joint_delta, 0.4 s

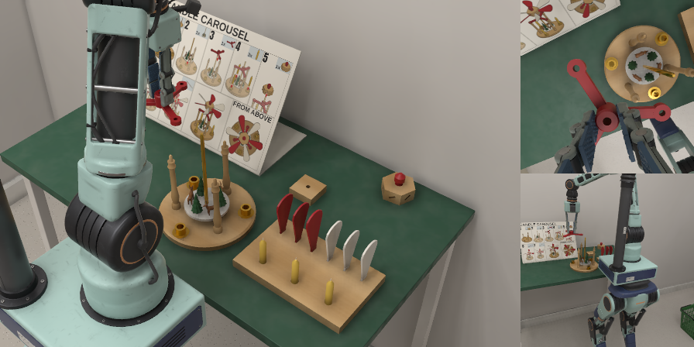R joints 0 11 42 108 -8 63 54, 363 258 287, 1 1 -100, -14 -99 -2, 27. Torso joints 369. Base. Camera -363 -606 1061, 57 48 -67, 64 -77 0

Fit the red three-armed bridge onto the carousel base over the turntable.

R591424447581562479392473 B500500500
